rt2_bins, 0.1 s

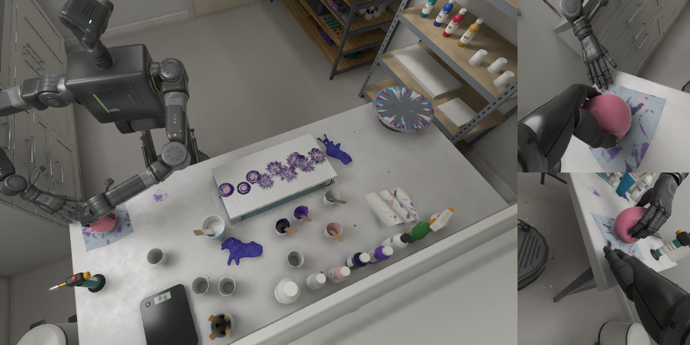R 338 -366 -14, 3 3 -100, 51 86 4, 29, tips 56 104 74, 26 143 97, 4 154 102, -17 145 98, -40 123 85. L 438 -181 54, 0 -1 -100, 24 97 -1, 72, tips 16 -2 124, 21 -89 125, 4 -89 125, -12 -86 122, -28 -85 109. Base. Camera 890 395 1097, -46 9 -89, 19 98 0

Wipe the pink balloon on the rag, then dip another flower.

0 128 128 128 128 128 128 217 128 128 128 128 128 128 128 128 128 128 128 128 128 128 128 133 139 133 128 128 128 104 128 128 128 128 128 128 128 128 128 128 128 128 128 128 128 128 128 128
